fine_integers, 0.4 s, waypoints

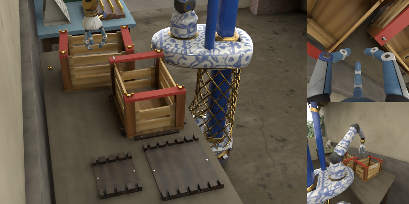R 496 283 1055, 0 0 -100, -48 88 0, 40, tips 0 -28 147, 24 14 147, -24 14 146. Base. Camera 226 1950 1953, 0 -80 -59, -100 0 0
49626,28324,105478,7714,-30433,-11,3953,0,-2780,14674,2384,1387,14681,-2415,1399,14647,0,0,0

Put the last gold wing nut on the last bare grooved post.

49555,28312,105523,7641,-30510,43,3957,0,-2844,14669,2402,1391,14681,-2387,1399,14644,2164,120,-895
